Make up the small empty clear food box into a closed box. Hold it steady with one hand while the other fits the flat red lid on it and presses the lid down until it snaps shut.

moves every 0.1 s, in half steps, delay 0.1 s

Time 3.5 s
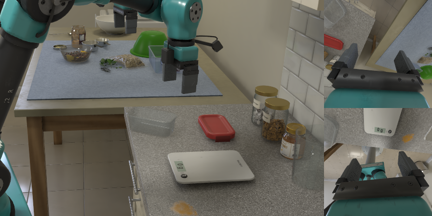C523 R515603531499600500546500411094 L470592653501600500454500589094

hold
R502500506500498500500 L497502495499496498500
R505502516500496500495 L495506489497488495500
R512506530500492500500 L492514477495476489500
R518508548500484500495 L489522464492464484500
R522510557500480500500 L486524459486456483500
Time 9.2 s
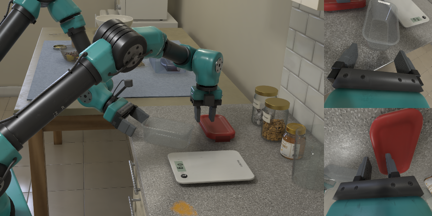C523 R542658600500600500599500516038 L490657584584543467464500407094

R500516500 L527514487
R500508500 L515508493
hold
L503500501
hold
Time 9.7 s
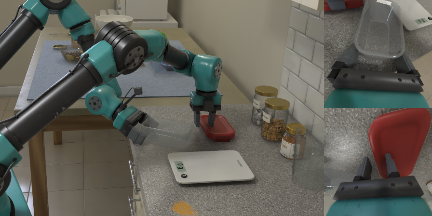C523 R541661600500600500599500516038 L497660581584543467464500407094

hold
R500502500500500500488 L500498500500502500496
R500502500500500500470 L501498502500500500480
L501498502500500500500
hold
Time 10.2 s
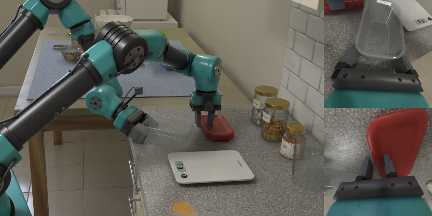C523 R542661600501600500599499516022 L498660581584542467463500407079

hold
hold
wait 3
R499488498
R495468496500498500500
R487440487500490500500
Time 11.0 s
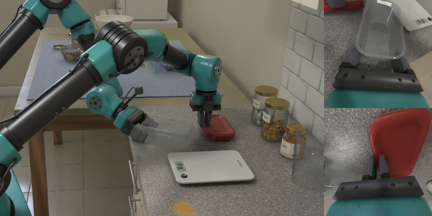C523 R541661600500600500599500516011 L498660581584543467463500407078

R476422477502480499500
R462422463502468499500
R449434450501456497500
R443454444500450496500
R438468440500448496500
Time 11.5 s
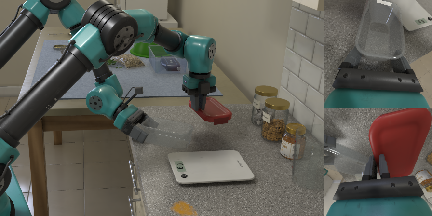C523 R533642592502600501592498539011 L498660581584543467463500407078

R438482440501450497500
R438488440501450497500
R440498443500450496500
R443502444500448496500
R453506452498454497500
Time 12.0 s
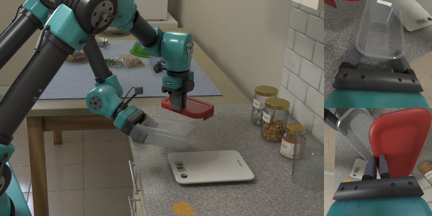C523 R515638574505600504558494581011 L498660581584543467463500407078

R457506459498462497500
R470508472499476498500
R482506483500486500500
R492512491
R498514497
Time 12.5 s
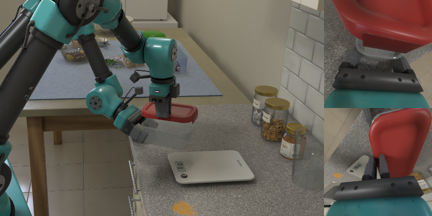C523 R506639565506600505535494593011 L498660581584543467463500407078

R500512500
R501508502
hold
hold
hold
